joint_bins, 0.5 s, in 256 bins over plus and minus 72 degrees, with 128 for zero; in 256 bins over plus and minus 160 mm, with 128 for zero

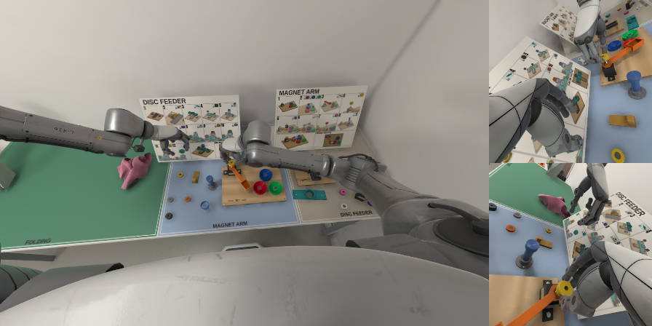R joints 39 32 -62 117 36 -65 22, 524 20 97, 1 0 -100, 51 86 1, 22, tips 14 26 134, 26 64 136, 7 62 135, -11 47 60. L joints 87 69 -128 113 37 -2 45, 576 239 132, 0 -1 -100, -51 86 -1, 41, tips 14 -22 134, 25 -79 136, 7 -80 135, -11 -43 71. Torso joints 809. Base. Head -5 57. Camera 126 -5 694, 54 -5 -84, -9 -100 0

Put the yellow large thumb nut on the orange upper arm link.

127 127 127 127 127 129 128 16 128 128 128 128 128 128 128 128 128 128 128 128 128 128 128 128 128 128 128 101 128 128 128 128 128 128 128 128 128 128 128 128 128 128 128 128 128 128
